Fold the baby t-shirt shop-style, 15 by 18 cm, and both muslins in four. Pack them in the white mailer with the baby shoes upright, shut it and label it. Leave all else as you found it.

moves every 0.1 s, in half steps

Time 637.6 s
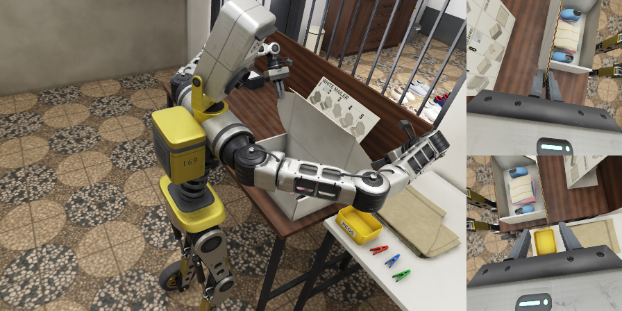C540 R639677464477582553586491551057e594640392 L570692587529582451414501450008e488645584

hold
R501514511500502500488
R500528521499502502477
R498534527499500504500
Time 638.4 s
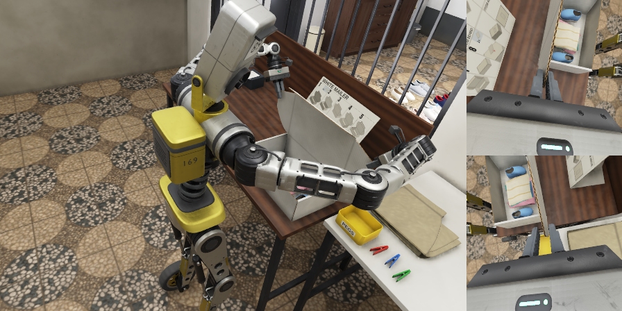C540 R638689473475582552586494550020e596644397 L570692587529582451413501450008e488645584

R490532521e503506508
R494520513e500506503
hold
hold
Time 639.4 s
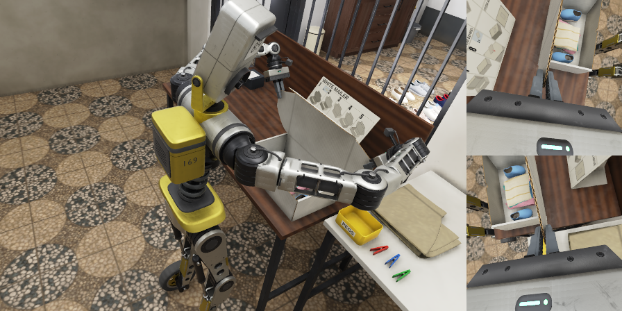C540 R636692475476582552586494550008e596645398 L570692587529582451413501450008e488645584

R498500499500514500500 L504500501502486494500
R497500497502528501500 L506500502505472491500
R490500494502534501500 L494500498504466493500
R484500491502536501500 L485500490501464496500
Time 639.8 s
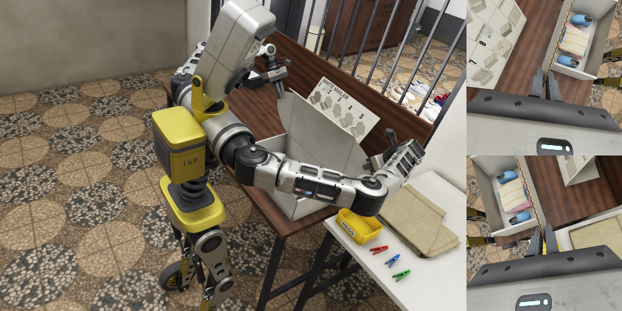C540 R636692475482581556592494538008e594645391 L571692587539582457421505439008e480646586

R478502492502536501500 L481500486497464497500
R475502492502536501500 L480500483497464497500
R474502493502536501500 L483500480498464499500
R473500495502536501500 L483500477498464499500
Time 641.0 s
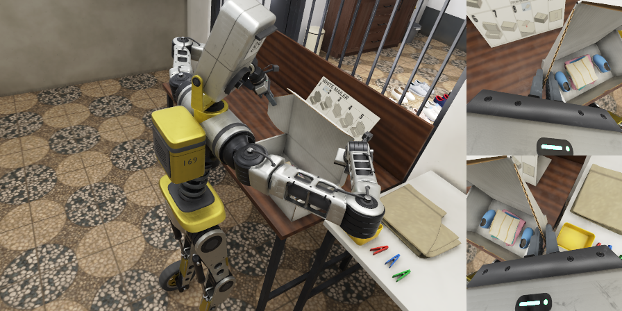C540 R620693473528579555591496460008e585642374 L561693574561579497490504401008e456643586

hold
R500500500
R499500502500504500500 L498502499500498500500
R489502504502516501500 L499502489498484499500
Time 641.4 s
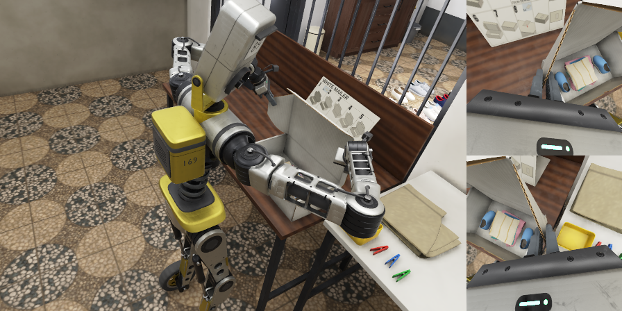C540 R620693473529579554590496457008e585642374 L561693574562579498492504400009e456643586

R479502509502530501500 L497502479497470500500
R477502512502536501500 L498502475497464500500
R477502514502536501500 L501502474498462499500
R478502516502538501500 L502502473498462499500
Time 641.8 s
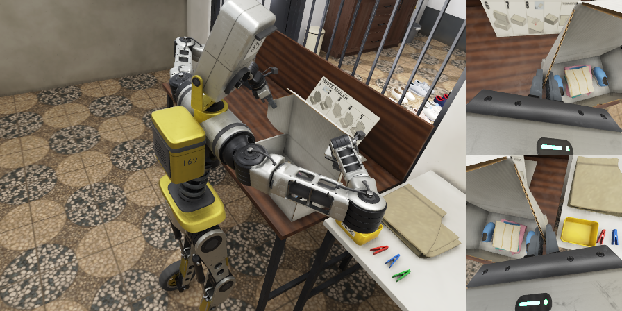C540 R615694475541578547578497437008e587641378 L561693569561578512517503401009e460643586

R480500517502538501500 L505502473498464499500e547486501
R481500518503538503500e525488551 L507500474497464497500e550486501
R481500518503536503500 L507500474496462499500
R483500520503536500500 L509500474496462499500
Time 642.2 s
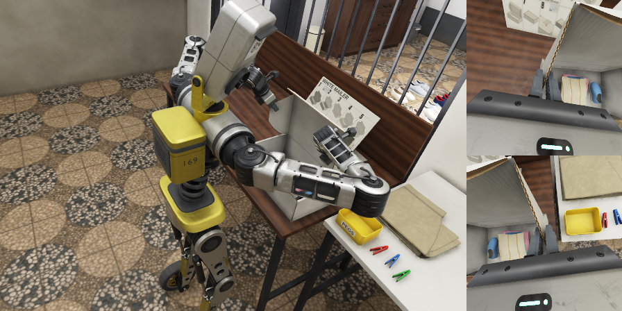C540 R611694478550578537560499420008e593640389 L562693564557578526540501408008e471641586

R484500521503538500500 L511500475498464499500
R486502522503538503500 L512500476498464499500
R487502521502534501500 L511500478498466499500
R493500515502520501500 L507500485498478499500
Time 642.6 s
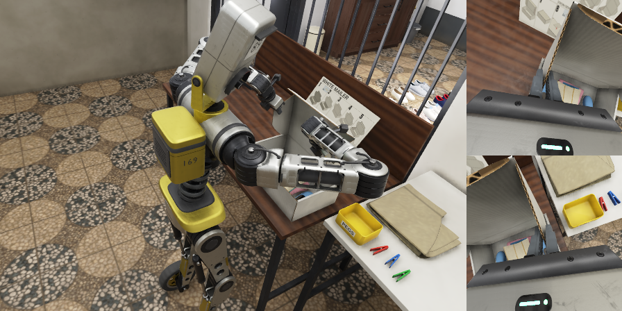C540 R608694483559578521533501405008e597639404 L564693558548578541566499425008e486640584

hold
R500500500500502500500
L500500500
hold
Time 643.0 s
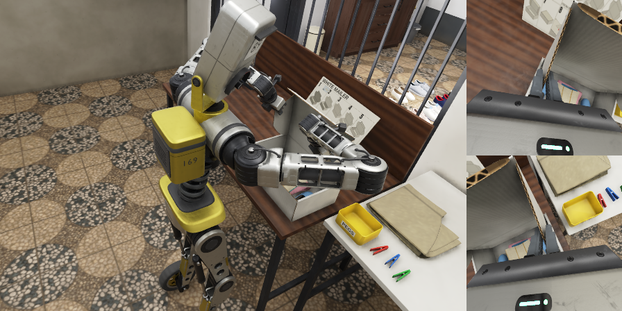C540 R608694484559578519529501404008e597639406 L565693557547578542568498427008e487640584

L502500501
R503500503 L503500503 B499500500
R507500504 L507500504 B496500500
R510500506 L513500506 B493500500
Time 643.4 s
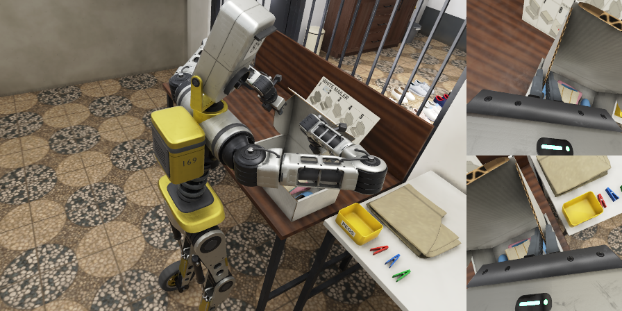C540 R608694484559578519529501404008e597639406 L565693558547578542568499427008e487640583

R513500509 L515500507 B491500500
R518500513e501496508 L518500510 B489500500
R521500513e501496508 L521500513 B488500500
R524500512e501498508 L524500512 B486500500
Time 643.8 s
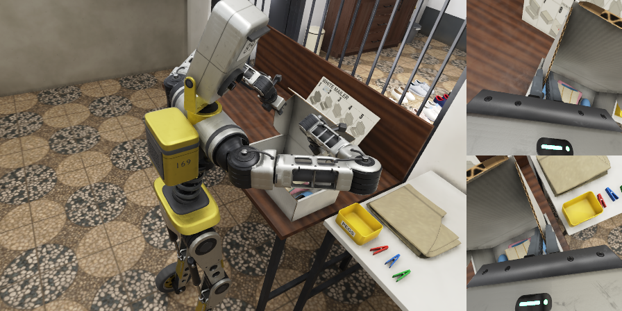C540 R608694484559578519529501404008e593639405 L565693558547578542568499427008e485640581

R524500515e501496508 L525500514 B485500500
R524500515e501500511 L525500514 B485500500
R524498515 L525498514 B486500500
R522498514 L524500512 B486500500
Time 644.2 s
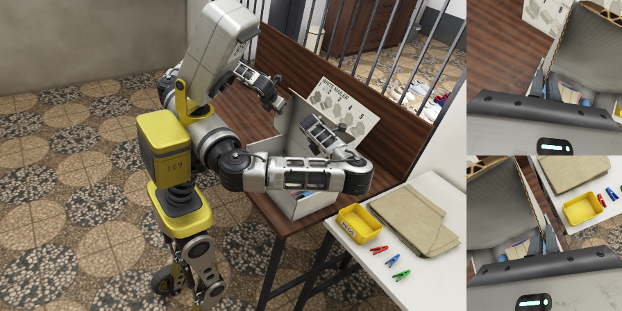C540 R608694484559578519529501404008e588639404 L565693557547578542568499427008e481641576

R521500513 L521500513e508494497 B487500500
R518500510 L518500510 B489500500
R515500510 L515500507 B491500500
R512500508 L510500506 B494500500
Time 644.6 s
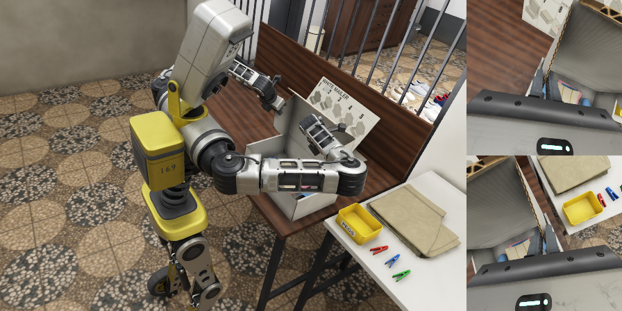C540 R607694484559578519529501404008e584639403 L564693557547578542568499427008e479640573

R507500504 L506500505 B496500500
L504500501
hold
hold
hold
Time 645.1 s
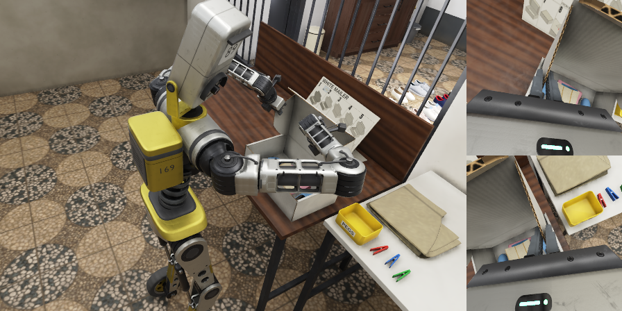C540 R607694484559578519529501404008e583639403 L565693557547578542568499427008e479640572

R490508494505500491500 L490508494505500491500
R479518487509500484500 L478518489510500482500
R473522485511500481500 L472522486511500481500
R475522486511500481500 L475522486511500481500
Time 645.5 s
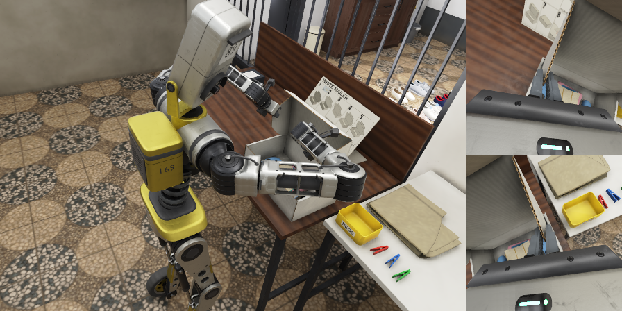C540 R604696482565572523530503405008e583642400 L561696556553572545568496427008e476643574

R476524488511500481500 L476524485511500481500
R476524488511500481500 L478526486511500481500
R476526488513500479500 L478526486511500481500
R479526487511500478500e499528507 L478526489511500481500
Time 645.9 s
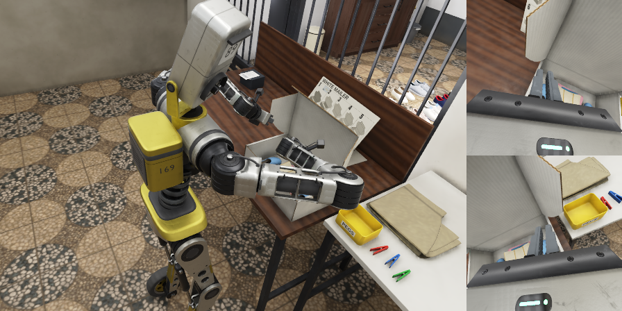C540 R598702479576557529531508405008e583649399 L556702552564557552567493426008e474650574

R481528489510500479500 L479528490510500479500e500530497
R482528490511500481500 L481528491511500481500
R484528491511500481500 L485528490513500479500
R485528493510500482500 L485528490511500481500
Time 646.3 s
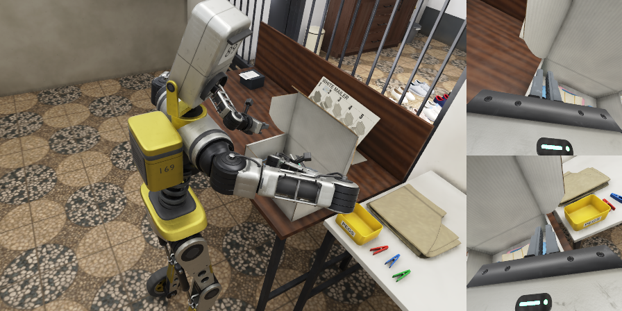C540 R594708476584542534532511406008e583656401 L552708550571542556565489425008e474658574

R491518495506500490500 L491518495
L496506499503500497500
L500500500
hold
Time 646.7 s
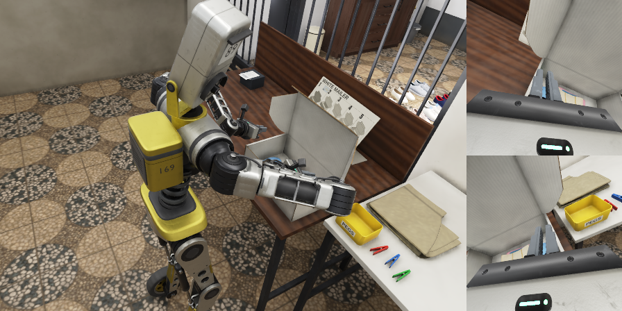C540 R593710476586538535533512406008e582659402 L550710549573537557565488425008e474661573

hold
hold
R509480492493490505509 L498480514498510509509
R520462483487478509517 L496462529497522516517
R522454477485474511500 L494454532497526519500e418432524
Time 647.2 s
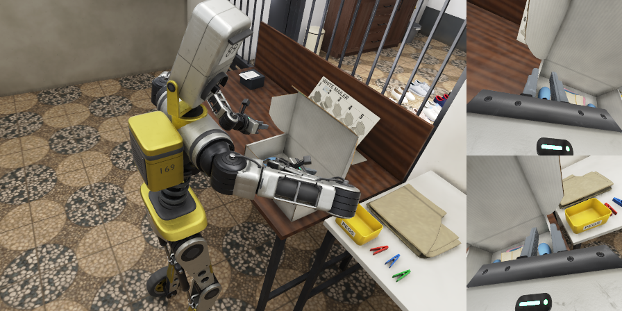C540 R595708475583541538537510408025e582653395 L550707551574541553561490422024e467655576

R521456479484474513509 L492456530497526521508
R523456480484474513500 L494458532497526521500
R523456480484476513508 L494458532496526520509
R521456479485476514500e464454435 L492456530497526519500
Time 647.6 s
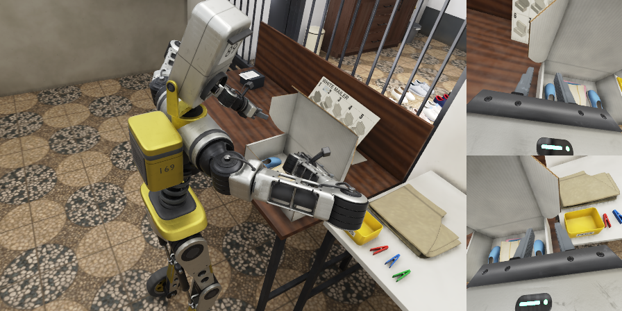C540 R600698470570553547554503416042e576641377 L549698558576553537546497411042e450643578

R522456477485474514508e462464440 L492456530497528519508
R522456477484474513500e464472447 L492456530497526521500
R523458480484474513504e472484462 L495458530497526521503
R526468494484472513500 L508468528497528521500e491484498
